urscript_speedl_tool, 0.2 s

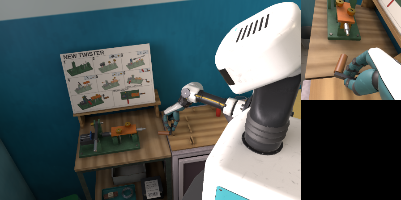R 46 845 916, -3 94 -34, -93 10 36, 2, tips 15 38 124, 24 55 126, 8 56 125, -10 43 56, -22 42 51. Base. Camera 911, -4 59 81, 100 7 0

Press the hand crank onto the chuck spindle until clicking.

speedl(in_tool([-0.006, 0.081, -0.010, -0.25, 0.02, 1.02]), a=5)
rq_move(255)
set_thumb([0.000, 0.000, 0.000])
set_index([0.000, 0.000, 0.000])
set_middle([0.000, -0.006, -0.004])
set_ring([0.000, 0.000, 0.000])
set_little([0.000, 0.000, 0.000])
set_base([0.000, 0.000, 0.00])
